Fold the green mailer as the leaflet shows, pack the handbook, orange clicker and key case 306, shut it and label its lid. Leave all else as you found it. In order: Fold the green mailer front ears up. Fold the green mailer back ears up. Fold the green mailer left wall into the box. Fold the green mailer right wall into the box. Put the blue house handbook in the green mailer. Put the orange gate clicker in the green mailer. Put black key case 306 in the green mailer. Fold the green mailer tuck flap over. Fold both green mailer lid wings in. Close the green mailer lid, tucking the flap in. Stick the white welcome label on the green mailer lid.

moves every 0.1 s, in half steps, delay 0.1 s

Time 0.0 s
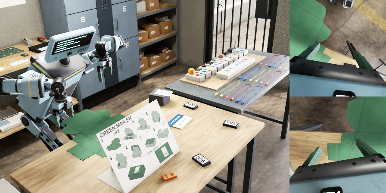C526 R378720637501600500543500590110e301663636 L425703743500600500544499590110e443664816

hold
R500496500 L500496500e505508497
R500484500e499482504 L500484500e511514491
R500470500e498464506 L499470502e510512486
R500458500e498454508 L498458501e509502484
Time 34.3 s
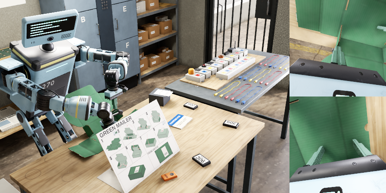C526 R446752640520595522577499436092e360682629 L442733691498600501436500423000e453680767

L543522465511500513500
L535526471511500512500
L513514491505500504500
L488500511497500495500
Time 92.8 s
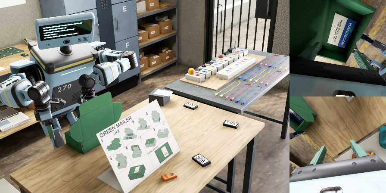C526 R384692564507600503538500408077e312658594 L416719646502600498419503559107e470656701

L580424561495460494500
L586434564493458494497
L591448568493458496500
L598466572492458498500e549482612
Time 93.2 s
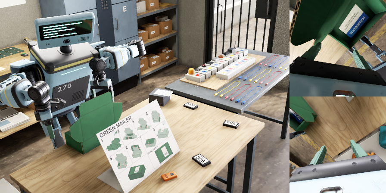C526 R384692564507600503538500408077e312658594 L434702659507600493406509532101e482645719

L601482575490458497500
L601492575490460497495
L601498577490460497500
L601502577490460497500
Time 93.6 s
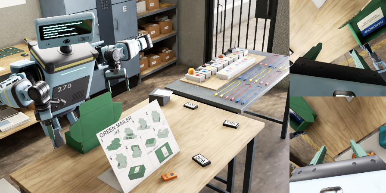C526 R384692564507600503538500408077e312658594 L456696675511599489401511500096e492644745

L603502577490460497500e509524621
L603506575490460497496e499524618
L601512575490460499500
L597526574490460499500
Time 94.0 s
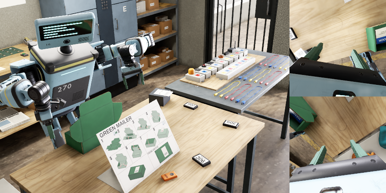C526 R384692564507600503538500408077e312658594 L478697692517597485406512469092e495650772

L594542571488460499500
R500500500 L589556567488460499500
L586566562487462501500
L584574562485462500497
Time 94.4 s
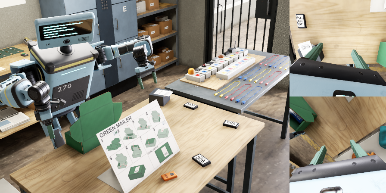C526 R384692564507600503538500408077e312658594 L498706707522596482419508441092e491661794

L582576561485460500497
L563558547488470499500
L529526521494486498500
L505504504
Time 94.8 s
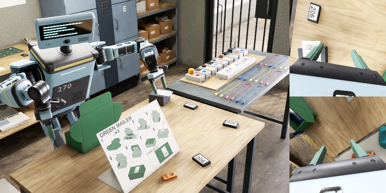C526 R384692564507600503538500408077e312658594 L515721720527594479438500421089e484668806

hold
hold
hold
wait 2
R500498500 L501498498
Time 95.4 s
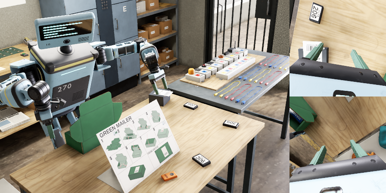C526 R384692564507600503538500408077e312658594 L516721720527594479439500421089e484668807

R500486500498500499500e502496501 L501486498e500492500
R500466500e505492504 L500468500498500499500e497480503
R499448502498500499500e509486505 L500450500e495472503
R499452502e509480505 L500454500e496472499
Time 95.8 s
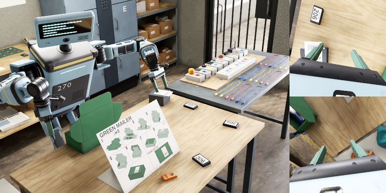C526 R384686564507600502538499407077e313657595 L516716720528594478439500421089e484666807

R500466500e506478508 L500466500500500500500e498476499
R500468500500500500500e504472507 L500466500e498478499
R500468500e504472509 L500468500e496478499
R500468500e505468512 L500468500e496474499
